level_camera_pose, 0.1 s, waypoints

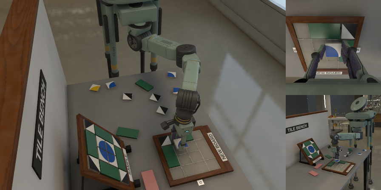R 152 815 582, 0 100 0, -25 0 97, 47. Base. Camera 885, 0 69 73, 100 0 0
R538704395500600500475500597047 B500500500

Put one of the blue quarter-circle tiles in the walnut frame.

R538706395500600500475500597042
